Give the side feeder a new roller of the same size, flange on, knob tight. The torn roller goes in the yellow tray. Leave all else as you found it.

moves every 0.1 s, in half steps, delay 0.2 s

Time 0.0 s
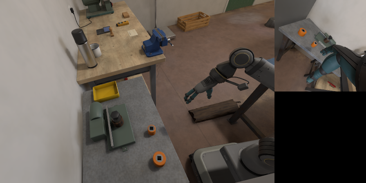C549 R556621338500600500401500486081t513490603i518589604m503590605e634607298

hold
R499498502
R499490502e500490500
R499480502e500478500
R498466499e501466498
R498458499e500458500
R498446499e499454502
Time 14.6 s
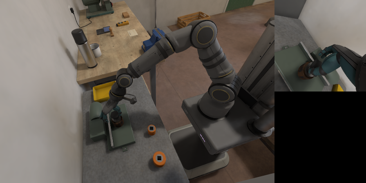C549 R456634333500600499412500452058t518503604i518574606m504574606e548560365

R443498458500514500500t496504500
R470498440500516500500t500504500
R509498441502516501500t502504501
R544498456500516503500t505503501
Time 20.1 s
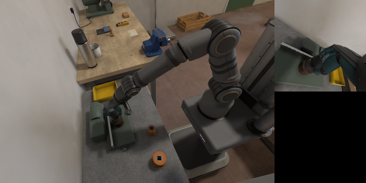C549 R459633334500600500401500510035t513516604i518563606m504564605e556553344

R500502500498438499500t501520495i500484496m500491498
R500502500498410499500
R500502500498396499500
R500500500499388502500
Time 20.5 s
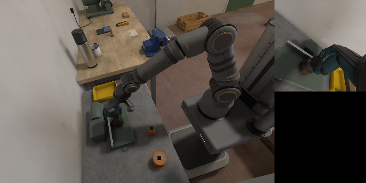C549 R459634334501600501404501472034t513516604i518563605m503563605e554554352

R500498500497386500500
R500498500497386500500e442578590
R502498501498394499500
R500496503500426500500
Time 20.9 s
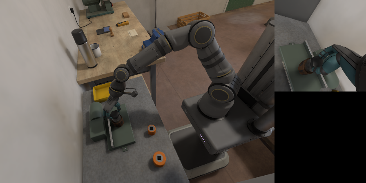C549 R459633333500600500444500417034t512515604i518562605m504563605e547563369

R500494503
R502494501500490500500
hold
hold
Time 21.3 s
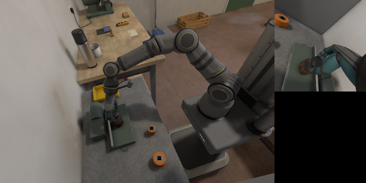C549 R459633334500600500465500406034t512515604i518562605m504563605e541571373

hold
R500476500
R502458494500502500500
R516454469500508500500
R536472438500516500500
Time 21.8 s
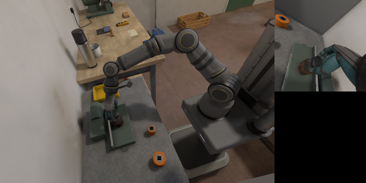C549 R459631334500600500465500406034t512515604i518562605m504563605e541570373

R548496415500524500500
R552520410500526500500t503521495
R541554429498520499500
R527584454498512499500
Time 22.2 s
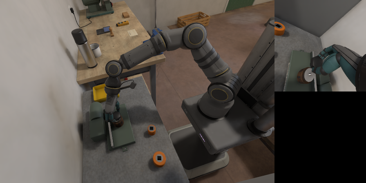C549 R465627323500600500456500410034t512515604i518562605m504563605e548561368

R511600481
R504598493
R500578500
R500554500
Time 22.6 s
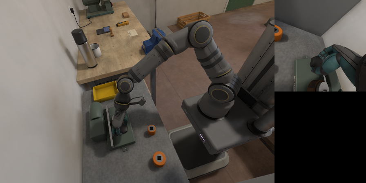C549 R470643315501600500449500414034t513515604i518562605m504562605e545563367

R500526500
hold
hold
R499500502500502500500t501516497i499489498m500495499
